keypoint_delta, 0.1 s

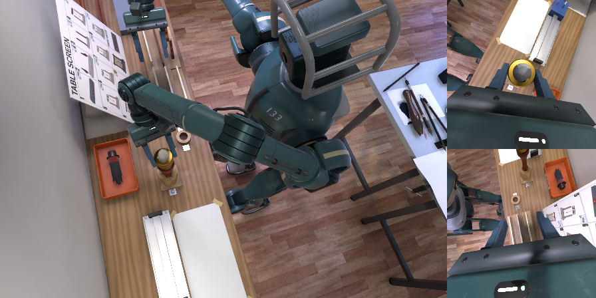R -133 711 572, 19 79 -59, -96 1 -29, 61. L -88 777 279, 29 79 -53, -87 -1 -49, 51. Base. Camera 986, 9 92 37, 99 -10 0

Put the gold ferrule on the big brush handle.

R500500500 L501502501508500506490500496
